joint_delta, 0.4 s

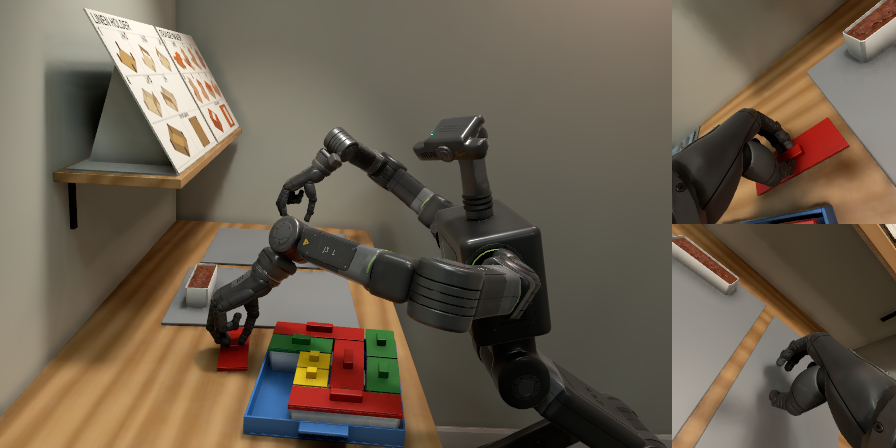R joints 135 61 -88 116 85 -88 55, 500 -248 982, 0 0 -100, 100 0 0, 36, tips 15 21 125, 24 72 126, 6 72 125, -10 41 66, -21 40 59. L joints 130 55 -107 104 74 -69 57, 598 270 875, -1 1 -100, -100 -8 1, 12, tips 15 -31 124, 24 -58 125, 6 -58 125, -10 -40 65, -21 -39 59. Torso joints 125. Base. Camera 477 1269 1365, -5 -97 -25, -100 4 7

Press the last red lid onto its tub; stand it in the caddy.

R499500500500499501500500t501500500i500500500m500499500r500500500l500500500 L547430525432564451479488t502481494i498510496m500509496r500500496l501500497 B500500500
